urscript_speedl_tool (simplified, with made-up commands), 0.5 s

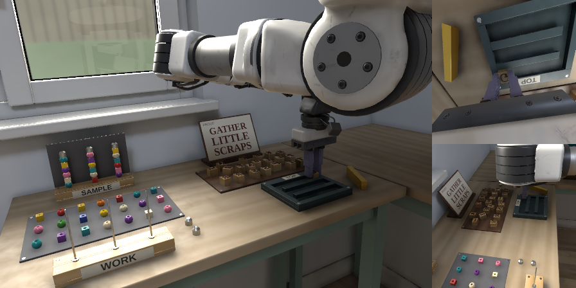R 239 311 775, -1 100 0, -89 -1 -46, 19. Base. Camera 336, -2 27 96, 100 6 0

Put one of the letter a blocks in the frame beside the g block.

speedl(in_tool([-0.004, 0.003, -0.031, 0.00, 0.00, -0.03]), a=5)
rq_move(177)
set_base([0.000, 0.000, 0.000])
